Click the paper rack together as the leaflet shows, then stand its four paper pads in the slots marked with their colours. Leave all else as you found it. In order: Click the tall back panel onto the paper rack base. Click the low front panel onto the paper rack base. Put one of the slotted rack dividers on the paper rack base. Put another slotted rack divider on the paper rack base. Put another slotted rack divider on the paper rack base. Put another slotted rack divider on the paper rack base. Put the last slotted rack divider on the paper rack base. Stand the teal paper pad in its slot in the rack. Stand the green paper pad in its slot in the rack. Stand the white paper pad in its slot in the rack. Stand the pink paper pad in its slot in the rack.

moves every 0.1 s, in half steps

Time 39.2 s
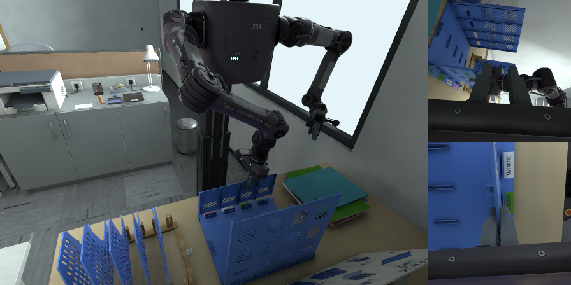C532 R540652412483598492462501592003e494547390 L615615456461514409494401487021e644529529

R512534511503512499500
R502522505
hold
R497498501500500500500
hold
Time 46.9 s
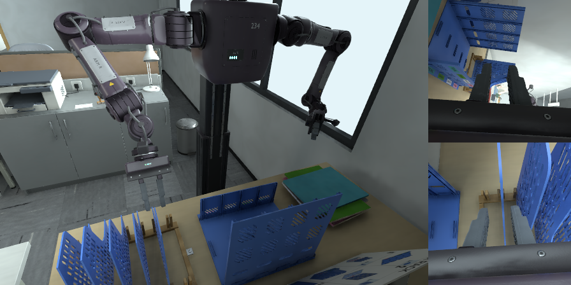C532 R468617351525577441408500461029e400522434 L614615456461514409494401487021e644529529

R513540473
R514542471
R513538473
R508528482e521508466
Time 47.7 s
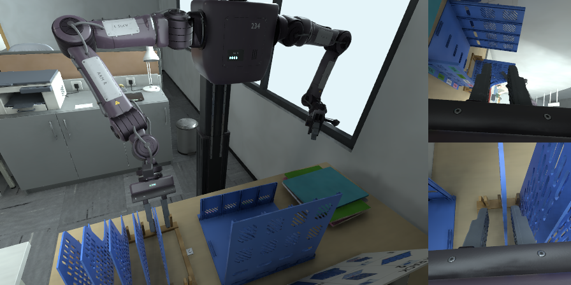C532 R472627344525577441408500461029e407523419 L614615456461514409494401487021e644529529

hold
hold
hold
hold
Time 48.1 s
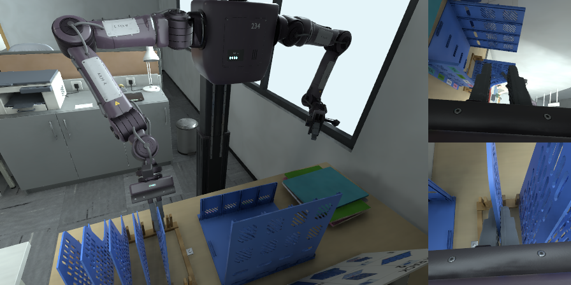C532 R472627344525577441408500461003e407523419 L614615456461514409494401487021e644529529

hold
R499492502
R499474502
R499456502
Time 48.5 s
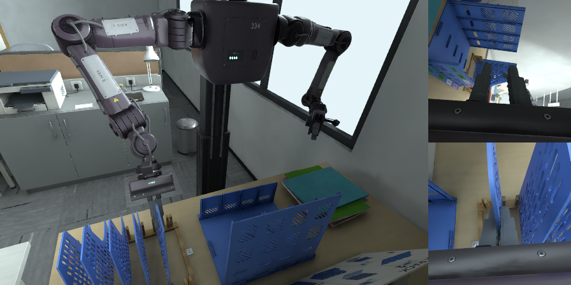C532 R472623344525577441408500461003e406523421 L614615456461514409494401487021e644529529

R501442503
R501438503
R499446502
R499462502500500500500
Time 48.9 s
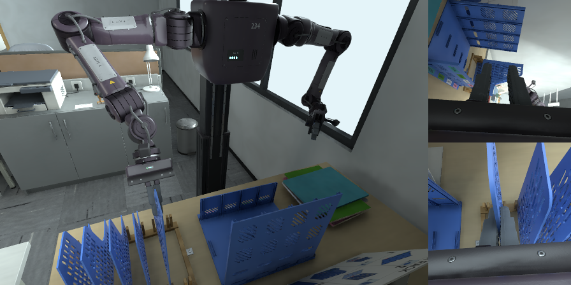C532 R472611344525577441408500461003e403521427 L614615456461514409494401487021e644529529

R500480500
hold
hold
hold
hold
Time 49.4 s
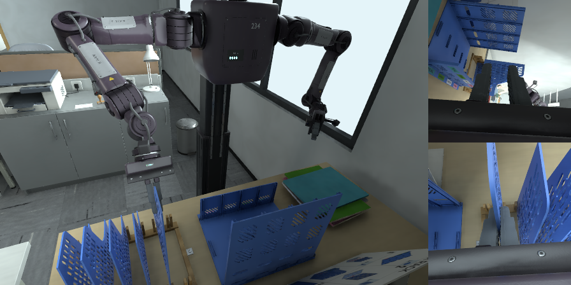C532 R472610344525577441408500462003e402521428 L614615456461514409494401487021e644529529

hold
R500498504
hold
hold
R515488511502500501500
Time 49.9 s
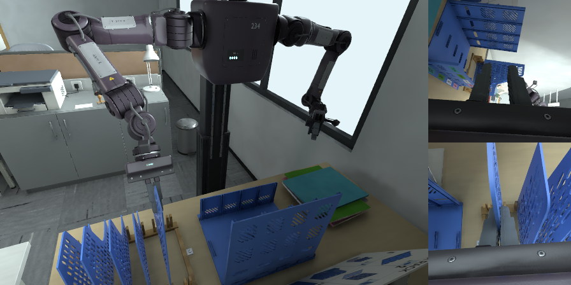C532 R472610344525577441408500462003e402521428 L614615456461514409494401487021e644529529

R534474521503500502500
R554460530508500502500
R568450538510500503500
R576444540507500504500
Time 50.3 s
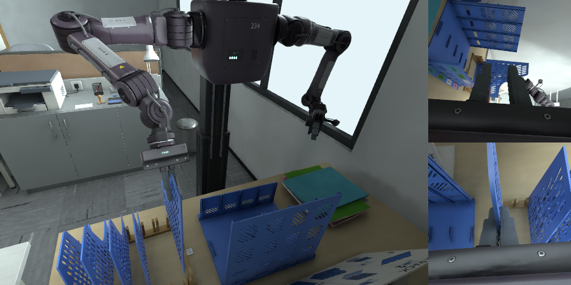C532 R483602350523580445408500461003e404520424 L614615456461514409494401487021e644529529

R579444539507500504500
R577444538506500501500
R578442537504500500500e554478427
R579442535e565468420
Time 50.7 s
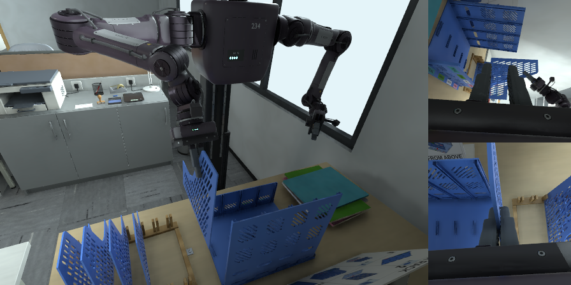C532 R500590358523583448408501461003e413518410 L614615456461514409494401487021e644529529

R578442532
R581444531
R582444530498502499500
R583444528497502498500e599438445
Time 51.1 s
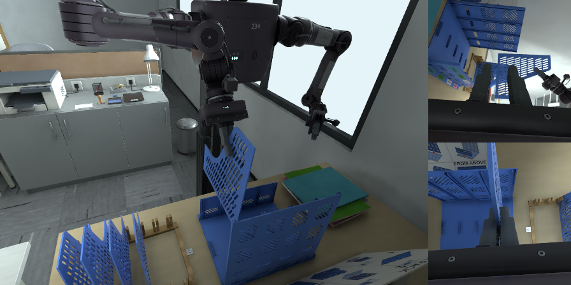C532 R518578364522582448408501462003e431510394 L615615456461514409494401487021e644529529

R582444530497500496500e602412465
R580444533e603398484
R579446535499502497500e602396502
R579446535e604398519
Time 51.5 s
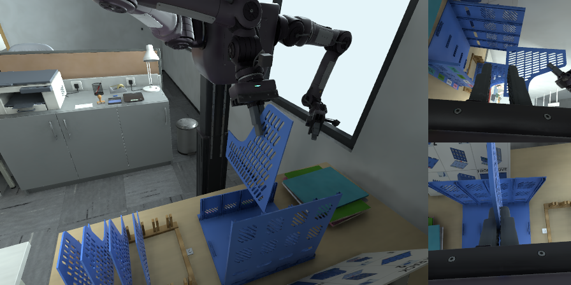C532 R535568370523582447407502462003e453489390 L615615456461514409494401487021e644529529

R582446534e600404535
R580450533e595414546
R580452533498502499500e591440542
R584456531e591464535
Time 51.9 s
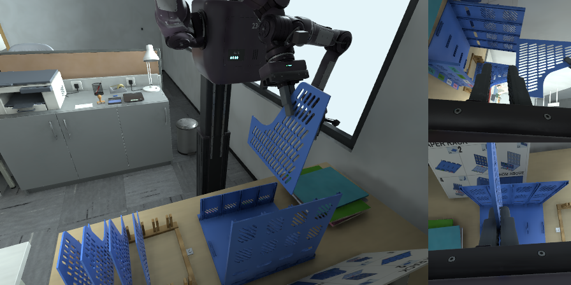C532 R556555378523581446407502464003e474471399 L615615456461514409494401487021e644529529

R587462528498502499500e591466546
R589468522497502498500e594474550
R590474518492502498500e593492543
R578486512491502500500e584506533
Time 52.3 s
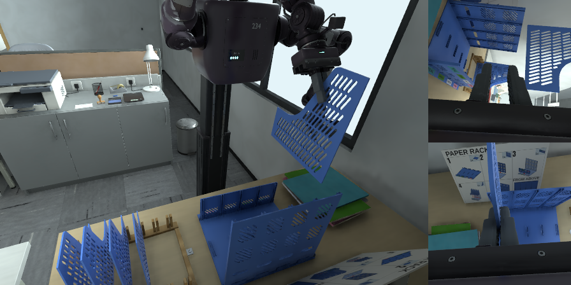C532 R576548383522579443406501466003e494465408 L615615456461514409494401487021e644529529

R560500504492502498500e569512525
R535514494494502499500
R517522491
R504516493498500499500
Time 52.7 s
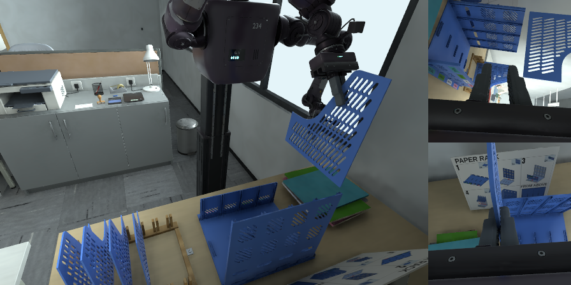C532 R586551382521577440406499467003e505468411 L615615456461514409494401487021e644529529

hold
hold
hold
hold
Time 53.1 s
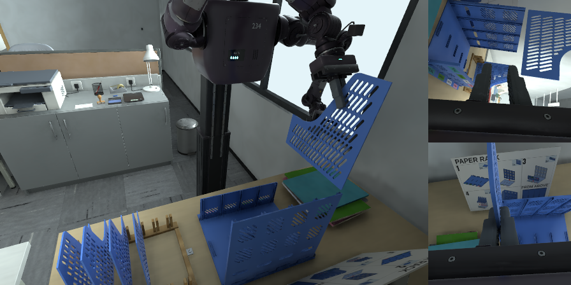C532 R586552382521576439406500467003e505469411 L615615456461514409494401487021e644529529

hold
hold
R494498499
hold
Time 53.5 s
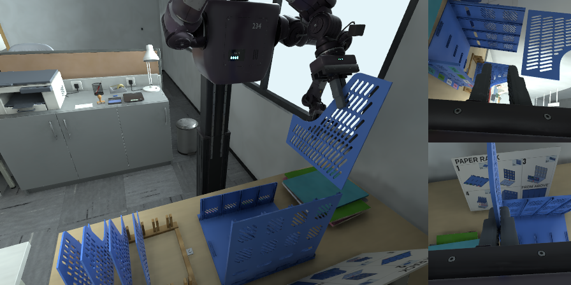C532 R586552382521577439406499467003e505469411 L615615456461514409494401487021e644529529

hold
hold
R494506503501500498500
R489514503502500497500
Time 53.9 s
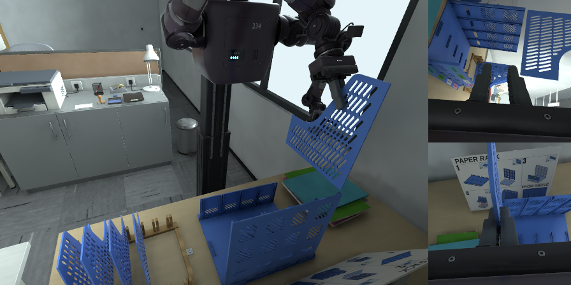C532 R586553382522577440406501467003e505469411 L615615456461514409494401487021e644529529

R490526501
R493536501
R497556501
R499576502
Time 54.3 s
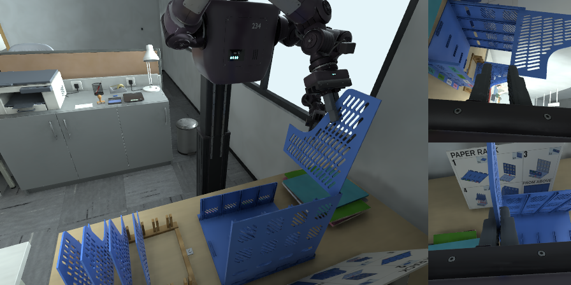C532 R585563381522577440406501467003e507473408 L615615456461514409494401487021e644529529

R497586501e536542493
R497588501e535548490
R497590501e532566476
R496590500e524582465
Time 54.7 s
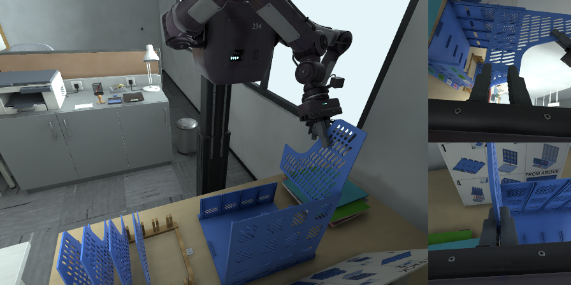C532 R586584381522577440406501467003e514484405 L615615456461514409494401487021e644529529

R496586500e519582470
R497578498498500499500e517578478
R497558501e510566483
R496538500e506544490
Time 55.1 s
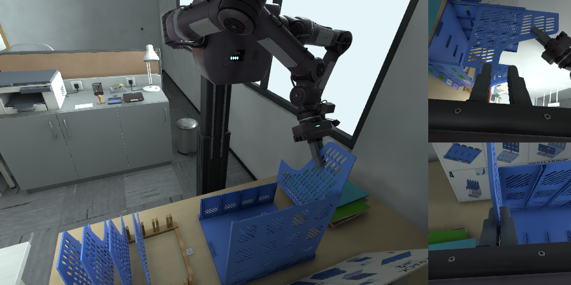C532 R586599381522576439406501467003e516500399 L615615456461514409494401487021e644529529

R496526500e506528497
R496522500e505528496
R496514500
hold
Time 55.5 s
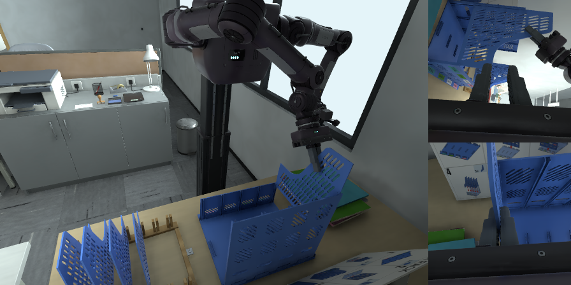C532 R586603381522576439406501467003e517505398 L615615456461514409494401487021e644529529

hold
hold
R496520500e502526497
R496546500e500556491
R496568500e497580489
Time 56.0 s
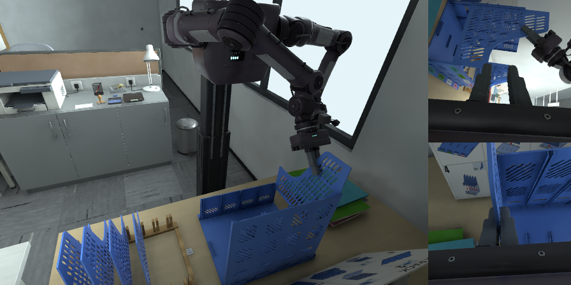C532 R586608381522576439406501467003e516511397 L615615456461514409494401487021e644529529

R496578500e495586493
R496580500e495582497
R494572499e495568502
R493550501e494550503
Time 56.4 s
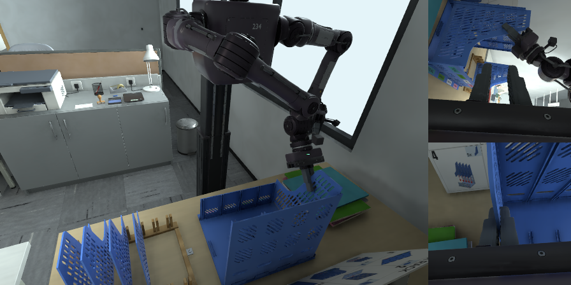C532 R586625381522576439406501467003e515528396 L615615456461514409494401487021e644529529

R493530501501500498522e493530501
R495514502e496516500
R495506502
hold
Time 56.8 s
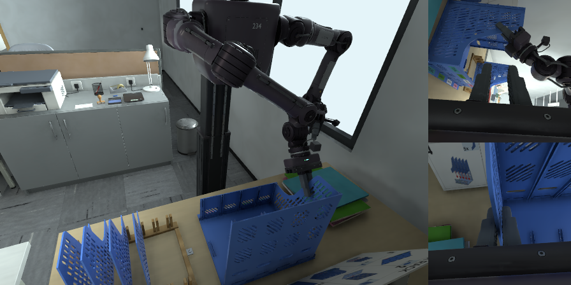C532 R585630381522576439406501467014e514532396 L615615456461514409494401487021e644529529

hold
hold
hold
hold
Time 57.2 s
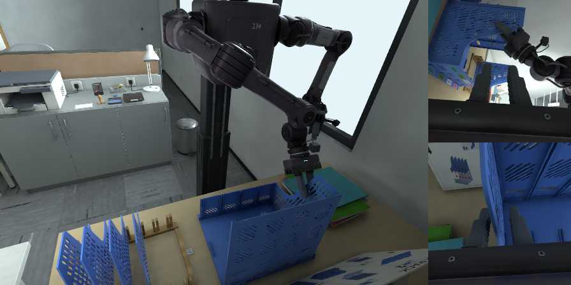C532 R585630381522576439406501467025e514532396 L615615456461514409494401487021e644529529

hold
hold
R492480514
R487462527
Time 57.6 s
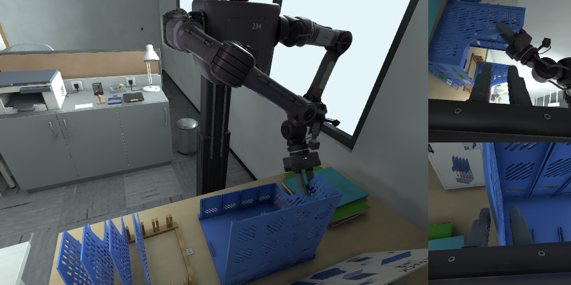C532 R585627383523576440406502467025e514531395 L615615456461514409494401487021e644529529

R483450539
R478446543500502500504
R472454535
R462468518502500501500e487482490
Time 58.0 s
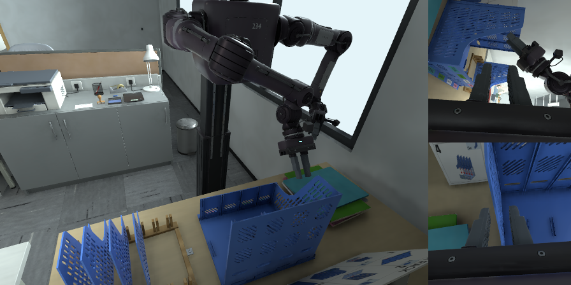C532 R580617391523576440406502467025e512528394 L615615456461514409494401487021e644529529

R444482501503498502500e475462479
R425492486506498501500e454456472
R409494479508500502500e432466462
R398494477508500502500e414474461
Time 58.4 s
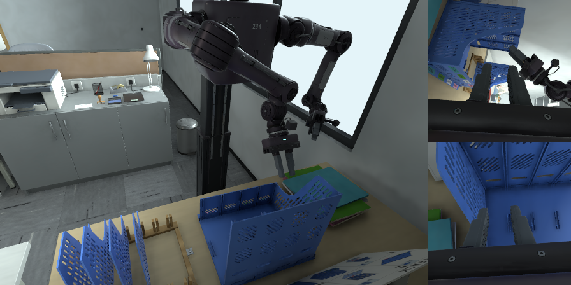C532 R563615388522580444406502466029e502520387 L615615456461514409494401487021e644529529

R396496476508498502500e397482463
R397496475506498501500e387484473
R396496474506500501500e382482482
R397494472505500503500e379478494
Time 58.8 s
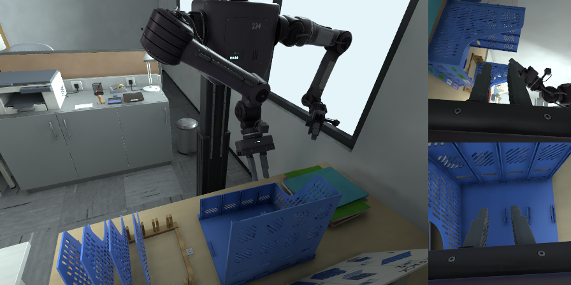C532 R541614382522583448406503466029e477516382 L615615456461514409494401487021e644529529

R397496472505500503500
R397496472503500502500e354502519
R398496473502500501500e339524538
R396496474502500501500e335532566
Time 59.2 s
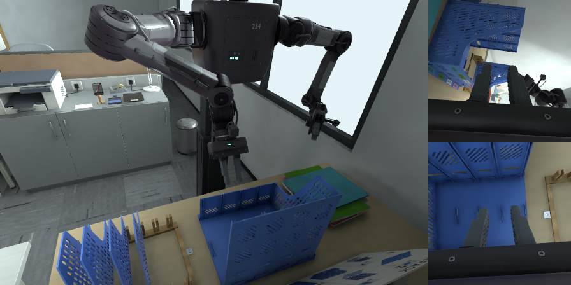C532 R519613376520584450406502466029e445516386 L615615456461514409494401487021e644529529

R396496469501500503500e350530584
R396496469499500502500e366524601
R397496467497500501500e384514609 L499500502
R396498465496500500500
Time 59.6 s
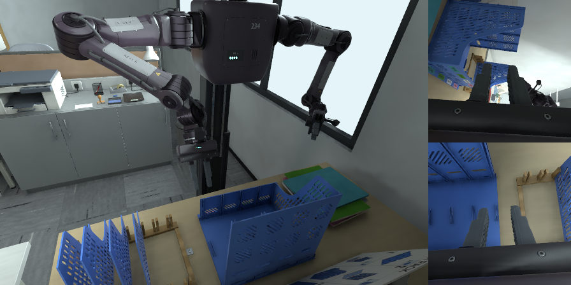C532 R496613368520584449406501466029e415520408 L614615456461514409494401487021e644529529

R401500463496500500500
R401500460494498499500
R402500459492498498500
R404502455492498498500
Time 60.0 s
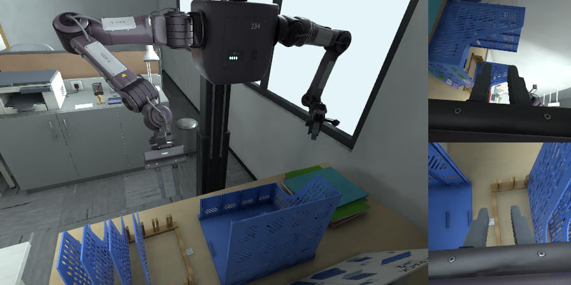C532 R474613359521581446406501465029e401522431 L614615456461514409494401487021e644529529

R409504449490496497500
R415506448490496497500
R432506457492496498500
R453504469494498499500
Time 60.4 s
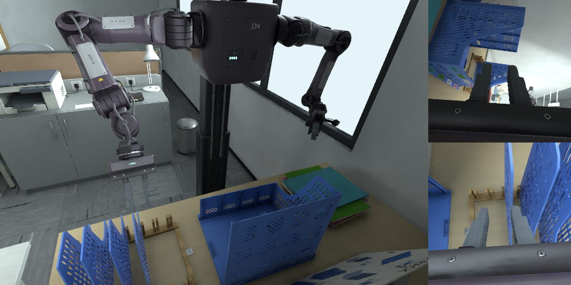C532 R458614349524577441407500462029e399521439 L614615456461514409494401487021e644529529

R475502484
hold
hold
hold
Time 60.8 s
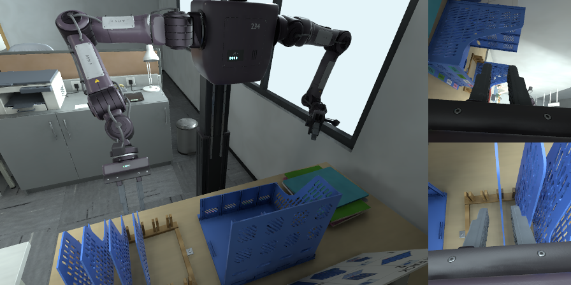C532 R456614348524577441407500462029e399521439 L614615456461514409494401487021e644529529

hold
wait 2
R503500504
hold
R501498503
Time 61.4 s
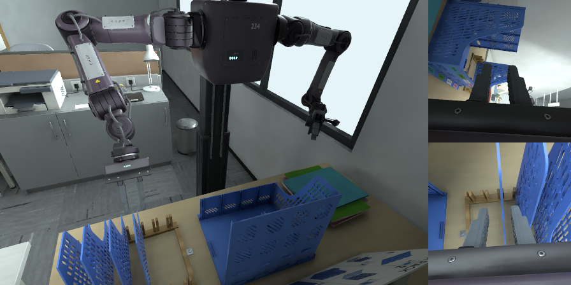C532 R456615348524577441407500462029e399521439 L614615456461514409494401487021e644529529

hold
hold
R504512493498498499500
R509526484
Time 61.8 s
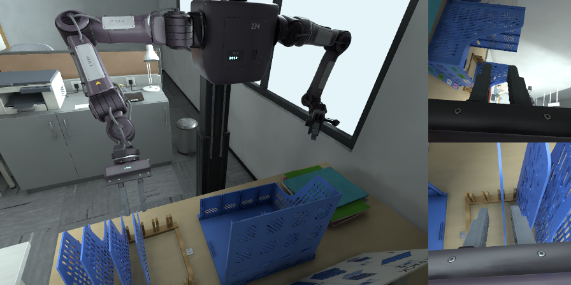C532 R457616347525576440408500462029e399521438 L614615456461514409494401487021e644529529

R512536475500498500500
R512540470
R511538472
R510532478
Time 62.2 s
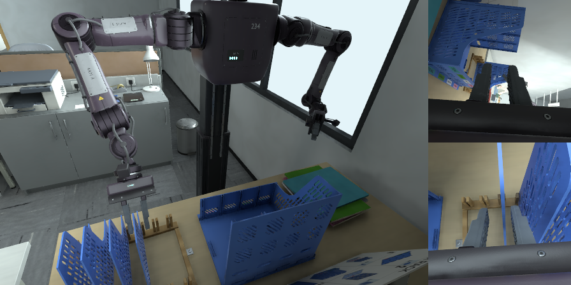C532 R460625340525577441408500461029e403522426 L614615456461514409494401487021e644529529

R506516490
hold
R498498503
R498498503498500499472
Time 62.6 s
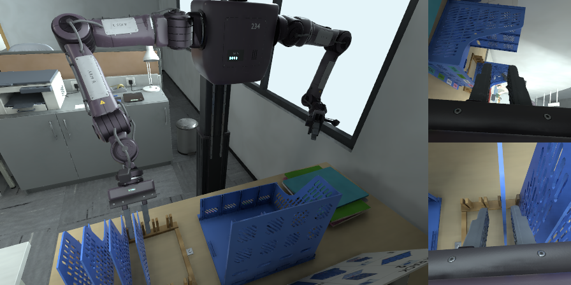C532 R460626339525576441408500461029e405522423 L614615456461514409494401487021e644529529

R499500502
R499500502500500500500
hold
hold
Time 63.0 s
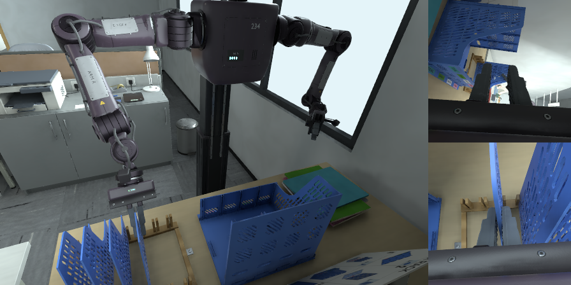C532 R460627339525576441408500461003e405522423 L614615456461514409494401487021e644529529

hold
R499496502
R499480502
R499462502
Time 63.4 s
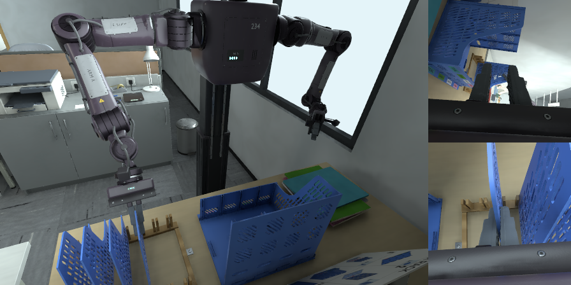C532 R460624339525576441408500461003e404522424 L614615456461514409494401487021e644529529

R501446503
R501438503
R499442502
R500454500
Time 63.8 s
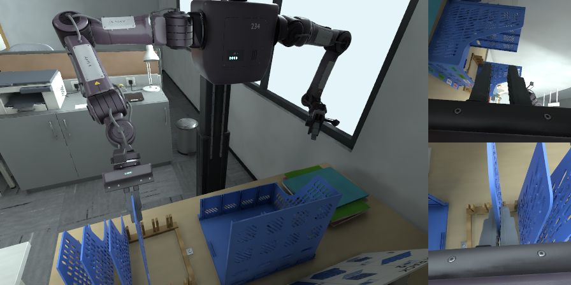C532 R460613339525576440408500461003e401521431 L614615456461514409494401487021e644529529

R500474500
hold
hold
hold
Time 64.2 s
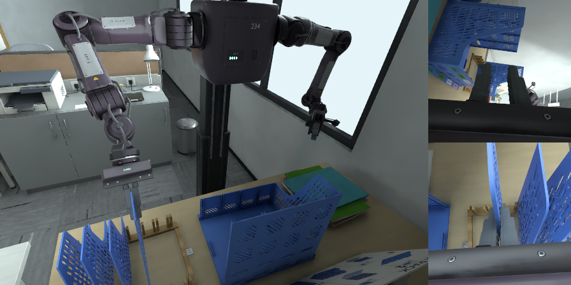C532 R460610339525576441408500461003e401521433 L614615456461514409494401487021e644529529

R516486512502500501500
R537472520504500500500
R558456528507498499500
R574446537509498500500
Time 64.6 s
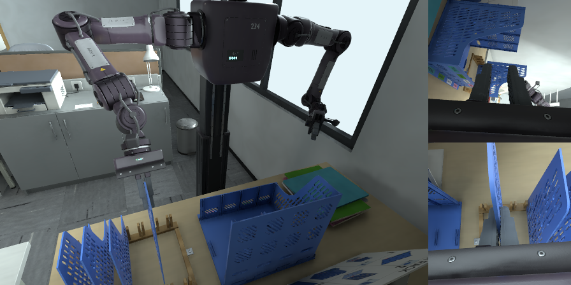C532 R467605342526578443408501460003e401521432 L614615456461514409494401487021e644529529

R581440539508498502500
R581440539508498502500
R580440538509500500500
R580442538507500499500
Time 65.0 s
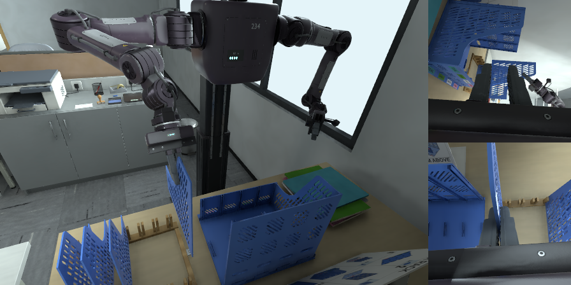C532 R488590351525582449408503460003e404520424 L614615456461514409494401487021e644529529

R580442538504500500500
R580440538503500502500
R581440539503500502500e561466424
R582440537
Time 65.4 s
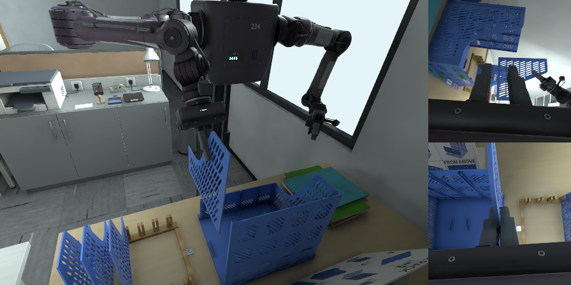C532 R506578359525584451409504460003e414515408 L614615456461514409494401487021e644530529

R581440536500502500500
R582442537e586440436
R582440537498502499500e595416450
R581440536498504499500e600398469
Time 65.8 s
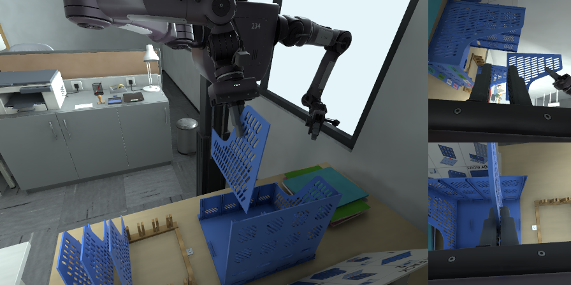C532 R522566366524584451408504461003e433501395 L615615456461514409494401487021e644529529

R582444534498504499500e605392488
R584444533496502500500e606390507
R585448532496502500500e609394527
R587452528496504500500e609406538
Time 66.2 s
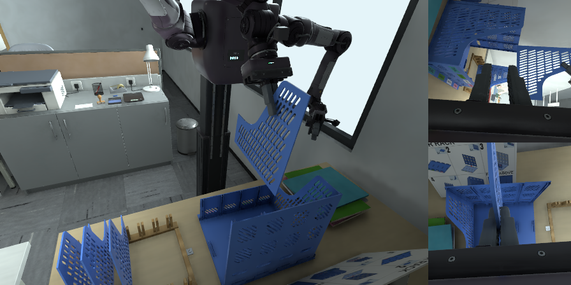C532 R544553373523582448407502464003e456477396 L615615456461514409494401487021e644530529

R590458523491504500500e612432537
R589470518489504499500e610448541
R579484510490504497500e598468534
R564496504492502498500e581490520
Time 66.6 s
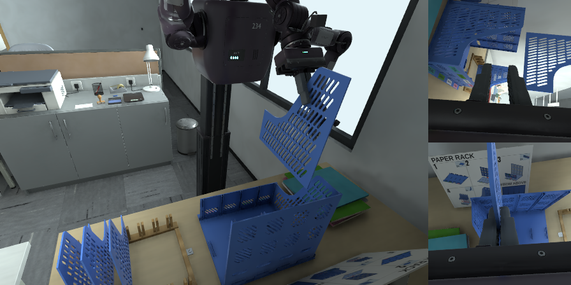C532 R563548376521578441406500467003e479465404 L615615456461514409494401487021e644529529

R540514497494500499500
R518524492
R505518496498500499500
hold
